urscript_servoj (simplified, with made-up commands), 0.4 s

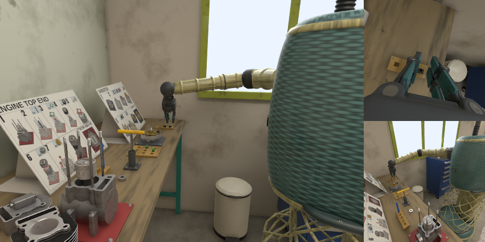R joints 84 61 88 91 58 90 104, 812 -561 67, 14 -47 -87, -95 -31 1, 24. Torso joints 600. Base. Camera 164 753 422, 39 -89 -24, -92 -40 2
servoj([1.4581, 1.0700, 1.5334, 1.5956, 1.0097, 1.5679, 1.8184])
rq_move(200)
set_torso([0.600])
set_base([0.000, 0.000, 0.0000])

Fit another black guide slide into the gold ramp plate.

servoj([1.4563, 1.0697, 1.5326, 1.5897, 1.0113, 1.5658, 1.8270])
set_base([0.000, 0.000, 0.0004])
